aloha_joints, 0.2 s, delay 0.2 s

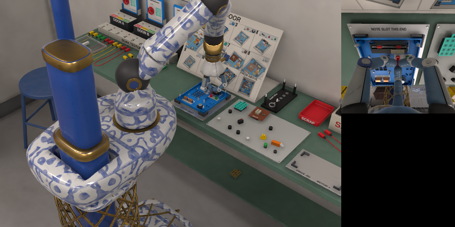R joints -140 -44 -133 120 -52 40 162, 456 -12 39, 0 -1 -100, -49 -87 0, 6, tips 0 -12 133, 9 5 133, -10 5 133. Torso joints 525. Base. Camera -719 -900 1061, 57 54 -61, 68 -73 -2
[-2.448, -0.761, -2.327, 2.089, -0.916, 0.693, 2.832, 0.04, 0.000, -0.012, 0.133, 0.009, 0.005, 0.133, -0.010, 0.005, 0.133, 0.525, 0.000, 0.000, 0.000]

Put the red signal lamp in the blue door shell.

[-2.448, -0.766, -2.332, 2.090, -0.922, 0.687, 2.834, 0.00, 0.000, -0.004, 0.127, -0.002, -0.001, 0.125, 0.001, -0.002, 0.124, 0.525, 0.000, 0.000, 0.000]
